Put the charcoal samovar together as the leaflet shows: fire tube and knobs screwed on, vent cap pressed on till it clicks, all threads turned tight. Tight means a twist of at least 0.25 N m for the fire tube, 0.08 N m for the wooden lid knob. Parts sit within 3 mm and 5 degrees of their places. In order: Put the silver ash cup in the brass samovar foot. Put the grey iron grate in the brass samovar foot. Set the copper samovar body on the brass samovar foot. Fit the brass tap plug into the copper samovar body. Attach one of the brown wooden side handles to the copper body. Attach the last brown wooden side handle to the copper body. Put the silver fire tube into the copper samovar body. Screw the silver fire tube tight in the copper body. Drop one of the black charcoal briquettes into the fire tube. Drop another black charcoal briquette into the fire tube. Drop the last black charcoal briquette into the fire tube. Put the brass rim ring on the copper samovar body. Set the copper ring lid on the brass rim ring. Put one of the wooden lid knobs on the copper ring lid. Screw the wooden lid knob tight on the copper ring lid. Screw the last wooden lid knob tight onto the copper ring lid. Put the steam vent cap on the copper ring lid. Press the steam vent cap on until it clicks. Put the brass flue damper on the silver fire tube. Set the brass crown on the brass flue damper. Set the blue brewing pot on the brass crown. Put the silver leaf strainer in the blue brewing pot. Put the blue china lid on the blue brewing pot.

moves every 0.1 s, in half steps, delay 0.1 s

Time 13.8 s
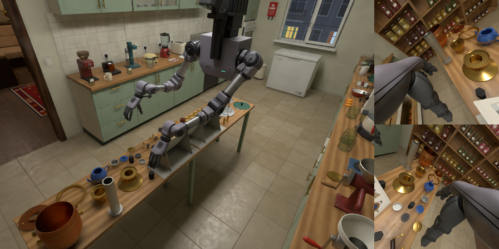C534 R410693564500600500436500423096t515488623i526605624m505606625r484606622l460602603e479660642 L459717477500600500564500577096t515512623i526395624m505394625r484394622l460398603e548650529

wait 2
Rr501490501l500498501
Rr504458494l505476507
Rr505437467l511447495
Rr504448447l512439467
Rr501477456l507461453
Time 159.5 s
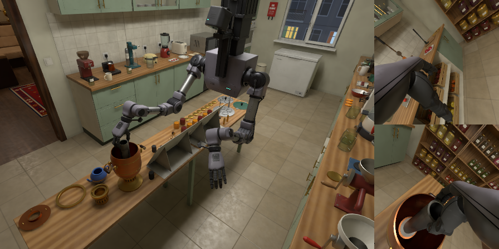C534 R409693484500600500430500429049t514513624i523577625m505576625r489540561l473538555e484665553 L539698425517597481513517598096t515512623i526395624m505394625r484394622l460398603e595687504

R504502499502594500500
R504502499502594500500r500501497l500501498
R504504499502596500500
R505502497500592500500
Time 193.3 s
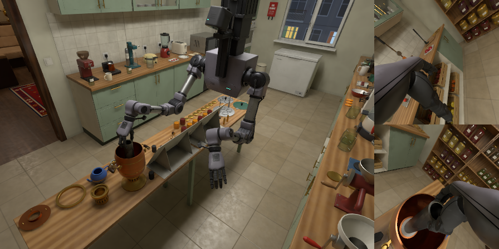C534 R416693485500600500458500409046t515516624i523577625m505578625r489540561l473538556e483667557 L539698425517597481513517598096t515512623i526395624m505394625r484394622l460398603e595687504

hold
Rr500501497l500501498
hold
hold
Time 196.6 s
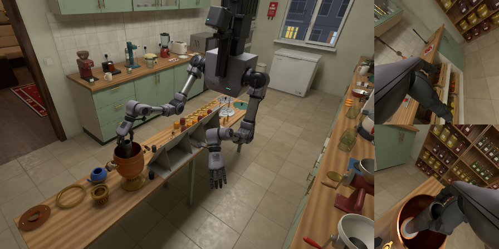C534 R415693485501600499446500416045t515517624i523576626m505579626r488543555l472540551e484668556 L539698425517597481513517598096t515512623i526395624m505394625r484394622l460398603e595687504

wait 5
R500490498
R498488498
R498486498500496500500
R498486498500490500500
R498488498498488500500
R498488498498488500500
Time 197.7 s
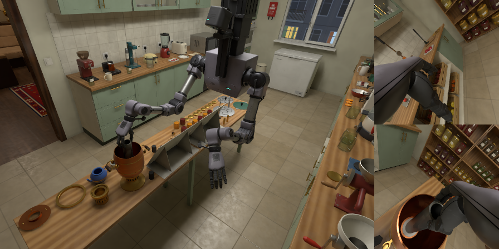C534 R414693485501600500450501414045t516517624i523576626m505578626r488543555l472540551e483667556 L539698425517597481513517598096t515512623i526395624m505394625r484394622l460398603e595687504

R500488498498486500500
R501488496498486500500
hold
Rt500545483m500476492
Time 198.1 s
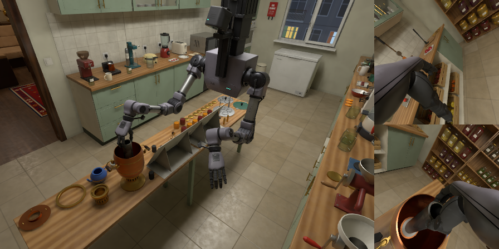C534 R414693485502600500458500409045t520517624i523576626m505578625r488543555l472540551e481666557 L539698425517597481513517598096t515512623i526395624m505394625r484394622l460398603e595687504

hold
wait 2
Rt499545483
hold
hold
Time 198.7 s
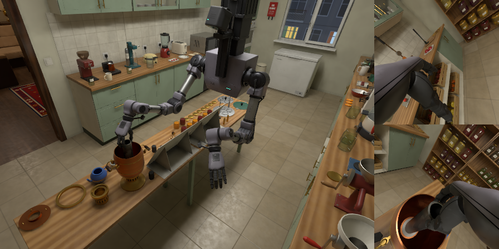C534 R414693485502600500458500409045t519517624i523576626m505578626r488543555l472540551e481666557 L539698425517597481513517598096t515512623i526395624m505394625r484394622l460398603e595687504

R501486496498492502500t498545483
R500486498498488502500
R500486498500486500500
R498486498500488500500
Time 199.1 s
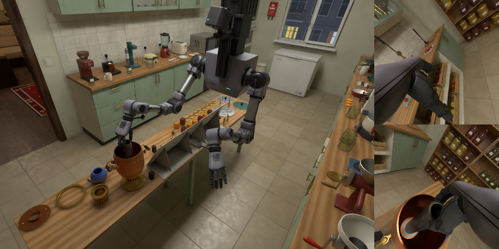C534 R415693485501600500464500407045t514517624i523576626m505579626r488543555l472540551e480666557 L539698425517597481513517598096t515512623i526395624m505394625r484394622l460398603e595687504

R496486497
R496486497498496500500
hold
hold
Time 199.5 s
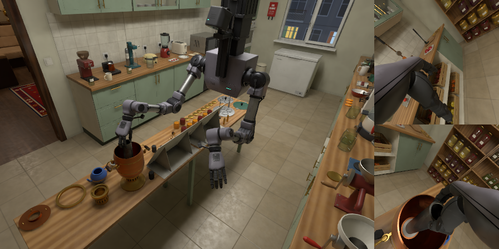C534 R415692485502600499467500405045t513517624i523576625m505579626r488543555l472540551e479666558 L539698425517597481513517598096t515512623i526395624m505394625r484394622l460398603e595687504

Rt506545483m500474491
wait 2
R496490497
R496494497
R496498497
R496502497t505535490i499483496m500480494
Rt501513498i500494499m500493498
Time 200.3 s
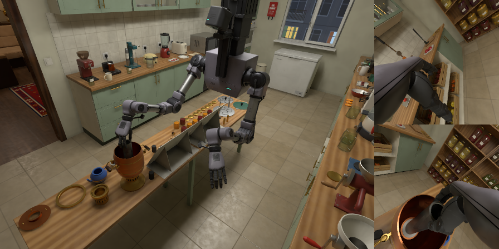C534 R415693485501600499468500405046t513516624i523575625m505578626r488543555l472540551e479665558 L539698425517597481513517598096t515512623i526395624m505394625r484394622l460398603e595686504

Rt499500500i500501500m500501500
R498502500t499500500
Ri500502500m500502500
Rt500502499i500502500m500502500
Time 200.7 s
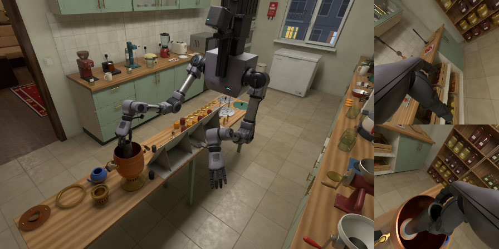C534 R414692485501600499468499405051t513512625i523576625m505579626r488543555l472540551e479665558 L539698425517597481513517598096t515512623i526395624m505394625r484394622l460398603e595687504

Rt500500499i500503500m500504500
Rt500497499i501506500m500506500r500499503l500499502
Rt501494500i501509500m500508500r500499505l500499504
Rt501493500i501509500m500507499r500499506l500499504
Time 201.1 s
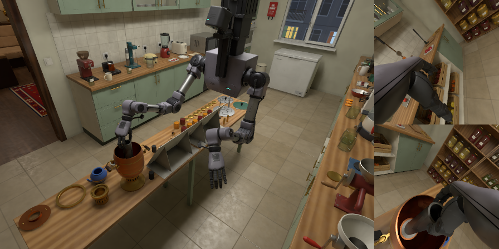C534 R414692485501600499468499405057t513510624i524581625m505584626r488542557l472539552e479665558 L539698425517597481513517598096t515512623i526395624m505394625r484394622l460398603e595687504

Rt501497500i500505500m500504499r500499505l500499505
R502504500i500501500m500500499r500499505l500499504
R502504500t501502500i500499500m500498500r500499504l500499504
Rm500497500r500499503
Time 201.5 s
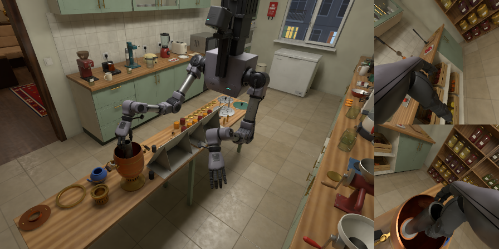C534 R414693485501600499468500405067t515506624i524587625m505588625r489541565l473538558e479666558 L539698425517597481513517598096t515512623i526395624m505394625r484394622l460398603e595687504

hold
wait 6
R498498500
hold
hold
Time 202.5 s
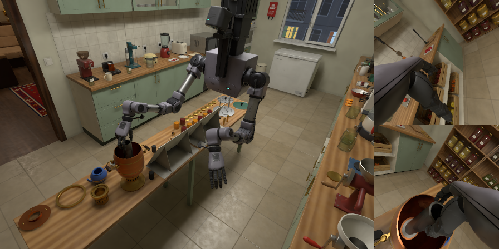C534 R414693485501600499468500405064t515507624i524587625m505586625r489540566l473537560e479665558 L539698425517597481513517598096t515512623i526395624m505394625r484394622l460398603e595687504

R500498500
hold
Rt500503500i500498500m500498500
R498500502502500502500t500505500i500499500m500499500
R495498503t500514500i500494500m500494500r500500498l500500498
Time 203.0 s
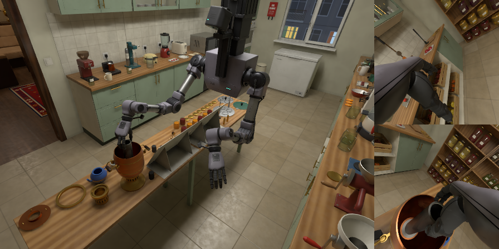C534 R414693485501600499468500405062t515508624i524586625m505585625r489540566l473537560e479665558 L539698425517597481513517598096t515512623i526395624m505394625r484394622l460398603e595687504

R495498503t500503500i500498500m500498500r500500501l500501500
R496498501500498502500t500499500i500495500m500495500r500500501l500500501
R498500500500500502500i500495500m500495500r500500501l500500501
hold
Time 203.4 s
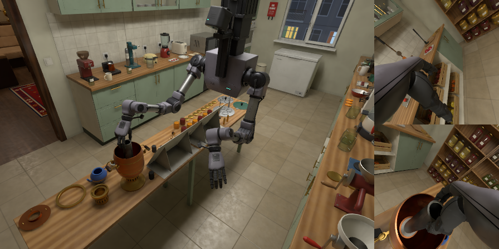C534 R413693485500600500468500405054t515512624i524581625m505581625r489540566l473538560e479665558 L539698425517597481513517598096t515512623i526395624m505394625r484394622l460398603e595687504

Ri500495500m500495500
R500500500t500502500i500499500m500499500
Rt501520498i499491499m500491498r500500498l500500499
R500500500500496500500t502537492i499483497m500484495r500500497l500500497
R500500500500468500500t504546485i498477494m500478492r500500497
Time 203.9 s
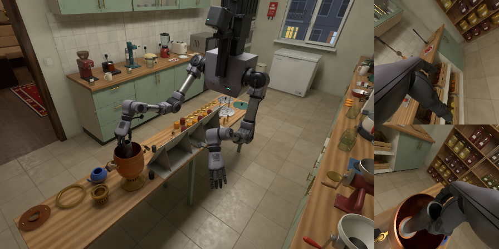C534 R413693485500600500469500405048t515514624i523577625m505577625r489540564l473538558e479665558 L539698425517597481513517598096t515512623i526395624m505394625r484394622l460398603e595687504

R500500500500440500500i498477494r500500497
R500500500500426500500t502546483i498474493m500476491r500500497l500500498
R500500500500428500500m500476492r500500497l500500498
R500500500500454500500r500500497l500500498
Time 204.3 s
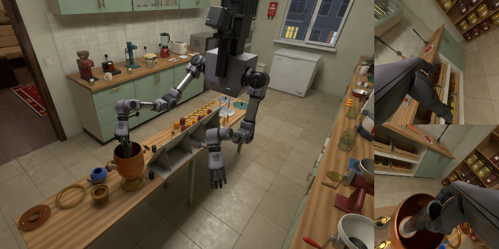C534 R414693485499600500517500401047t516515624i523576625m505577625r489540561l473538555e470656556 L539698425517597481513517598096t515512623i526395624m505394625r484394622l460398603e595687504

Ri498475493r500501497l500500498
R500500500498498500500
Rr500501498l500501498
hold
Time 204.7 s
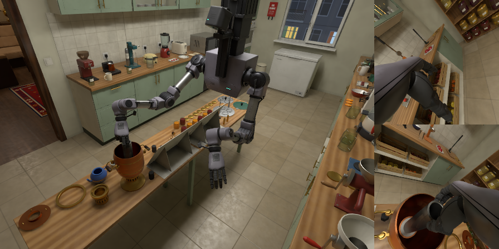C534 R414693485500600500524500403046t515515624i523577625m505577625r488541558l473538553e468655556 L539698425517597481513517598096t515512623i526395624m505394625r484394622l460398603e595687504

R498500498500504500500t504544484i498476494m500476492r500501498l500501498
R498500498500528500500t503542486i498477494m500478492
R498500500500554500500t503540487i498478495m500479493r500501499l500501499
R498500500500566500500t503539488i498479495r500501500
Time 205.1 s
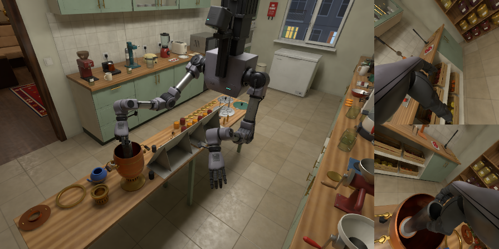C534 R414693485500600500510500400047t515515624i523576625m505577625r488542556l473539552e470657557 L539698425517597481513517598096t515512623i526395624m505394625r484394622l460398603e595687504

R498500500500566500500t504538488l500501499
R498500500500566500500t504538489i498480496m500480494
R496500499500566500500t506537489
R498500502500566502500
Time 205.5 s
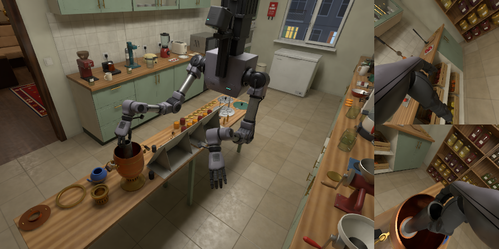C534 R414693485501600500461500408047t512515624i523576625m505577625r488543556l472540551e479665557 L539698425517597481513517598096t515512623i526395624m505394625r484394622l460398603e595687504

R498500502500564502500i499482496
R498500502502540500500t509537490
R497500504502514500500
hold
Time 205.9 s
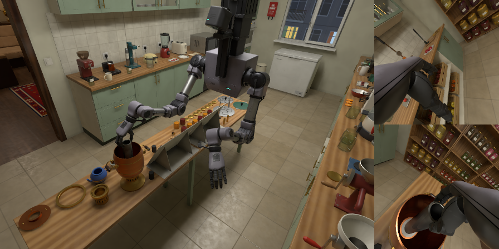C534 R414693485500600500431500427047t509515624i523576626m505578625r488543556l472540551e487668554 L539698425517597481513517598096t515512623i526395624m505394625r484394622l460398603e595687504

Rt512537490
R500500502500500500500
Rt513537490
hold
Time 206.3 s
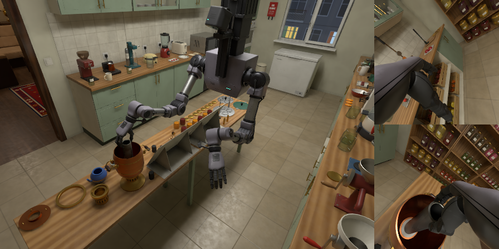C534 R413693485500600499432499426047t510515624i523576626m505578625r488543556l472540551e487668554 L539698425517597481513517598096t515512623i526395624m505394625r484394622l460398603e595687504

hold
R500500500500500500500
Rt513537489
hold
hold
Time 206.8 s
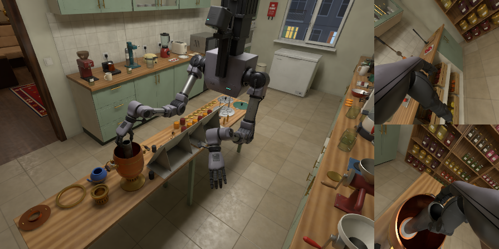C534 R413693485500600499434499425047t513515624i523576626m505577625r488543556l472540551e487668554 L539698425517597481513517598096t515512623i526395624m505394625r484394622l460398603e595687504

Rt512535490m500481494
R500500502500506500500t506518498i499491499m500491498
R499500504502508500500t499500500i500501500m500499500
Rt499499500m500501500
R499500504502506500500i500501500
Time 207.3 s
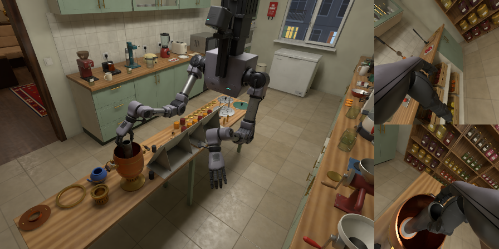C534 R413693485500600500432500427051t512513624i523578626m505579626r488543556l472540551e487668554 L539698425517597481513517598096t515512623i526395624m505394625r484394622l460398603e595687504

Rt500500499m500500499
Rt500499500i500501500m500501500
Rt500495500i500504500m500504500r500500501l500500501
Rt501493500i501508499m500508500r500498505l500499504
Rt502493500i501511499m500510499r500497506l501498506
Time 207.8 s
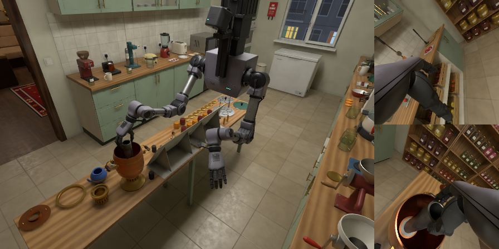C534 R413693485500600500431500428057t512510624i524581626m505583626r488543557l472540551e487668554 L539698425517597481513517598096t515512623i526395624m505394625r484394622l460398603e595687504

Rt502496500i501506500m500505500r500498507l501498506
R500500498t502499500i500501500m500501500r500499505l500499504
Rm500497500l500500503
Rm500498500r500500502l500500502
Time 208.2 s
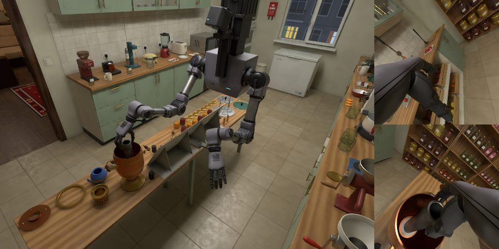C534 R413693485500600500430500428069t514505624i524589625m505590625r489540564l473538557e487668554 L539698425517597481513517598096t515512623i526395624m505394625r484394622l460398603e595687504

hold
hold
R500492500
R500484500
R497470504
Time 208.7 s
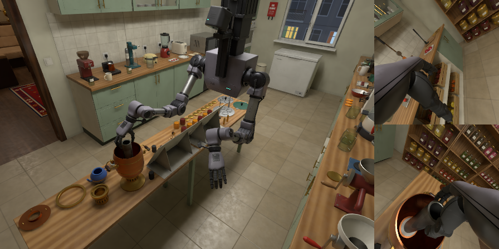C534 R413691485500600500430500428067t515506624i524588625m505588625r489540566l473538559e487667553 L539698425517597481513517598096t515512623i526395624m505394625r484394622l460398603e595687504

R496458510498502500500t500503500i500497500m500498500
R494450525496504497500t500507500i499494500m500495500
R488452545495508495500m500495500
R484468566493512495500i500496500m500495500
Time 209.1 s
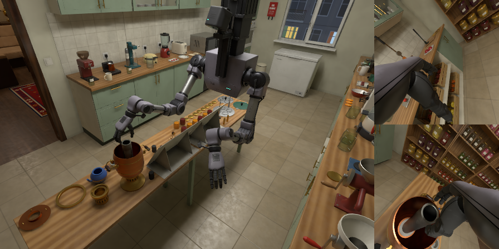C534 R413684488500600499429499429062t515508624i524585625m505586625r489540566l473538559e485667554 L539698425517597481513517598096t515512623i526395624m505394625r484394622l460398603e595687504

R486490579491512494500t500509500i500496500m500496499r500500499
R493520578495512495500t500501500i500499500m500499500r500500501
R496546572498512498500
R501568565500510500500r500500501
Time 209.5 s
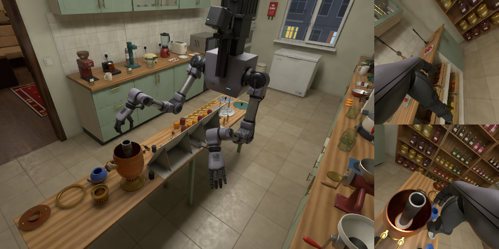C534 R410682505503600493422498437050t515516624i524580625m505581625r489540566l473538559e482675571 L539698425517597481513517598096t515512623i526395624m505394625r484394622l460398603e595687504

R505580564500508500500
R508586562502508500500
R508588562502510500500
R508588560502510500500
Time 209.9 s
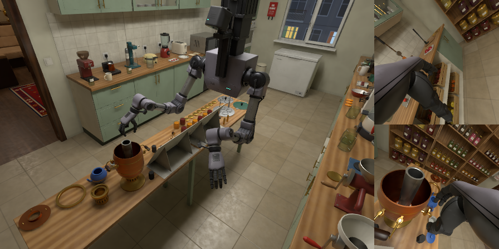C534 R411700519503600494418498442053t515513624i524581625m505581625r489540567l473538559e487683587 L539698425517597481513517598096t515512623i526395624m505394625r484394622l460398603e595687504

R508588562502508502500
R504588558502508502500
R500588549502508500500
R490590533504508501500
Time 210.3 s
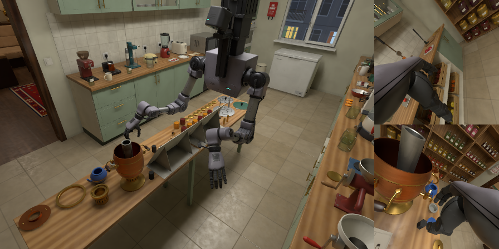C534 R412719532502600495415499448053t515513624i524581625m505581625r489540567l473538559e493686601 L539698425517597481513517598096t515512623i526395624m505394625r484394622l460398603e595687504

R481592515
R472592497502502502500
R466594486504502503500
R465588482504502503500m500499500
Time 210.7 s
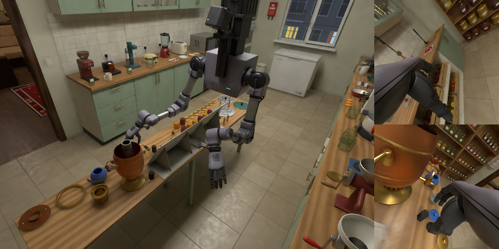C534 R407740535501600497413499451053t515513624i524581625m505581625r489540567l473538559e492686596 L539698425517597481513517598096t515512623i526395624m505394625r484394622l460398603e595687504

R469576482504502503500
R478552486
R487530492
R495514495
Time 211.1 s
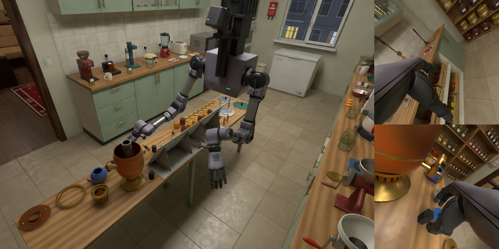C534 R402754532500600499413500451053t515513624i524581625m505581625r489540567l473538559e488683588 L539698425517597481513517598096t515512623i526395624m505394625r484394622l460398603e595687505

R498504498502500500500
hold
hold
hold
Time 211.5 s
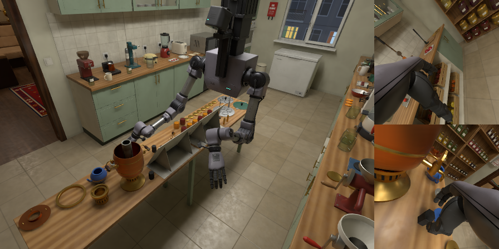C534 R401756532500600500413500451053t515513624i524581625m505581625r489540567l473538559e486682586 L539698425517597481513517598096t515512623i526395624m505394625r484394622l460398603e595687504

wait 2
R500504500
R500512500
R500520500
R502526500
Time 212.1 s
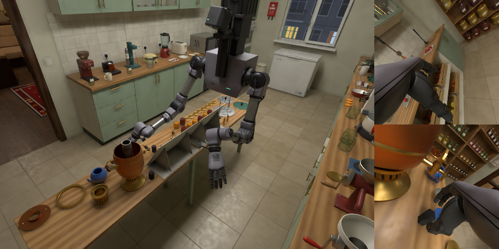C534 R401757532500600500413500451053t515513624i524581625m505581625r489540567l473538559e486682584 L539698425517597481513517598096t515512623i526395624m505394625r484394622l460398603e595687504

R502530500
R500528500
R500520500
R500514500t500502500i500498500m500498500
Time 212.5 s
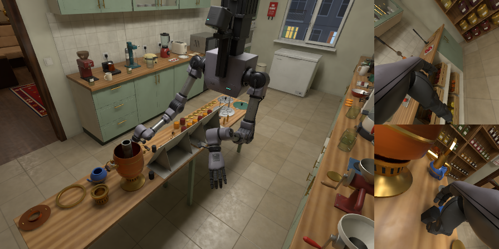C534 R401763532500600500413500451053t515513624i524581625m505581625r489540567l473538559e484680581 L539698425517597481513517598096t515512623i526395624m505394625r484394622l460398603e595687504

Rt500505500i500495500m500495500
R500502500500498500500m500495500
Rt500504500i500495500m500495500
Rt500504500i500495500m500495500
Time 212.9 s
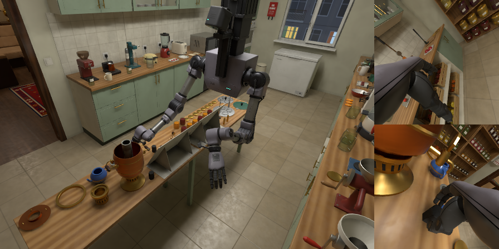C534 R401765532500600500413500451044t515517624i523576625m505576625r489540567l473538559e484680580 L539698425517597481513517598096t515512623i526395624m505394625r484394622l460398603e595687504

Rm500495500
Rt500503500i500496500m500495500
Rt500503500i500496500m500495500
R500500500500502500500t500504500i500496500m500495500
